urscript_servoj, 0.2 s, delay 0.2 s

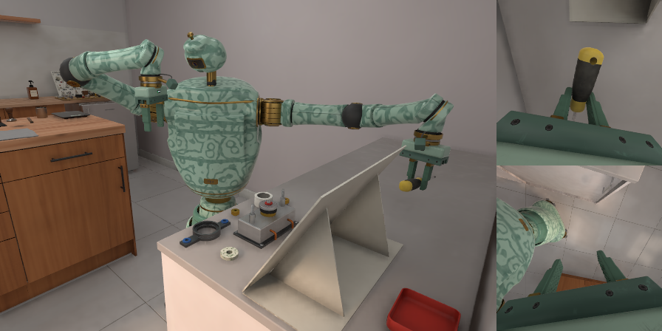R joints 135 38 -87 117 -98 121 141, 386 -131 249, -1 0 -100, 99 -17 -1, 65. L joints 107 74 -78 52 128 -129 -25, 461 670 128, 0 -1 -100, -75 -67 0, 28. Torso joints 224. Base. Camera 1313 250 447, -94 -8 -32, -9 100 2
servoj([2.3554, 0.6549, -1.5159, 2.0446, -1.7149, 2.1158, 2.4539]) # right
rq_move(105) # right
servoj([1.8724, 1.2994, -1.3660, 0.9106, 2.2411, -2.2586, -0.4313]) # left
rq_move(191) # left
set_torso([0.224])
set_base([0.000, 0.000, 0.0000])

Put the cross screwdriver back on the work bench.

servoj([2.3557, 0.6560, -1.5151, 2.0463, -1.7144, 2.1159, 2.4548]) # right
servoj([1.6877, 1.2105, -1.3393, 0.6891, 2.1110, -1.9815, -0.7102]) # left
rq_move(255) # left
